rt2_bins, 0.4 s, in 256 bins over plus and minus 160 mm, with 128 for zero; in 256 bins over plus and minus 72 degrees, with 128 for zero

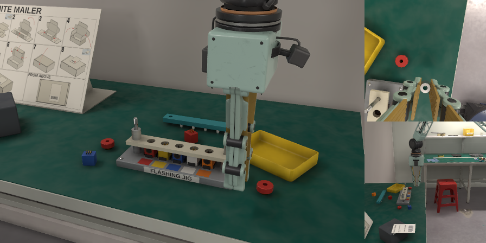R 642 -540 74, 1 1 -100, -100 0 -1, 19. Camera 109 -652 416, 84 33 -42, 36 -93 -1

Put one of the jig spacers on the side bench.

0 123 126 96 128 128 128 232
